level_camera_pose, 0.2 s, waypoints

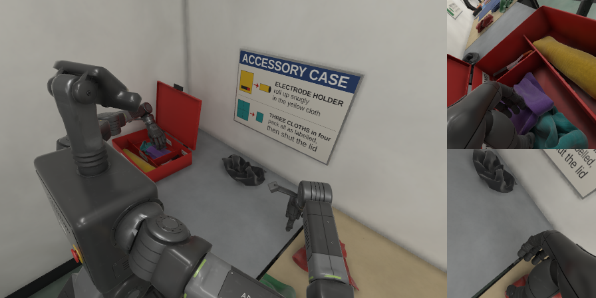R 255 596 478, -9 99 -11, 33 13 93, 49, tips 15 15 125, 21 79 126, 4 79 125, -13 80 121, -27 82 109. L -365 716 1077, 0 100 0, -72 0 70, 40, tips 15 -20 124, 21 -75 125, 4 -75 125, -13 -75 122, -27 -77 109. Base. Camera 1559, 3 55 83, 100 -5 0
R564649369491599489533513593049t500500500i500500500m500500500r500500500l500500500 L409679519500600500428500570040t500500500i500500500m500500500r500500500l500500500 B500500500

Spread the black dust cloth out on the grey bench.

R564649369491599490534512593050r500499500l500499500 L408678520500600500429500570041t500501500i500500501r500499500l500499500 B499500500
